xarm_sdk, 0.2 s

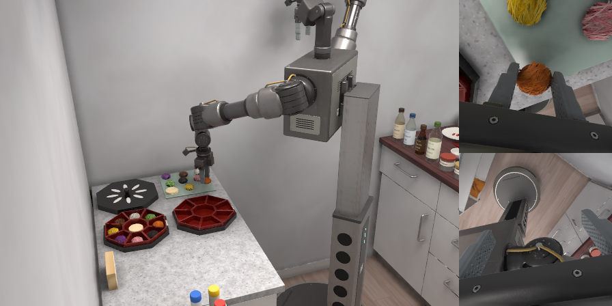R 231 -276 1537, 0 0 -100, 0 -100 0, 110. L 557 88 919, 1 0 -100, 12 -99 0, 42. Base. Camera -502 1705 1936, 45 -79 -42, -88 -48 -3
right.set_servo_cartesian([230.6, -276.2, 1537.1, 180.0, -0.2, 0.1])
right.set_gripper_position(850)
left.set_servo_cartesian([557.5, 87.8, 919.2, -179.8, -0.4, 7.1])
left.set_gripper_position(321)
base.move(0.0, 0.0, 0.0)

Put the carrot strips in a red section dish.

right.set_servo_cartesian([230.1, -274.6, 1537.6, 179.9, -0.3, 0.1])
left.set_servo_cartesian([513.5, 123.8, 928.3, -179.8, 0.2, 4.5])
left.set_gripper_position(291)
base.move(0.0, 0.1, 0.0)
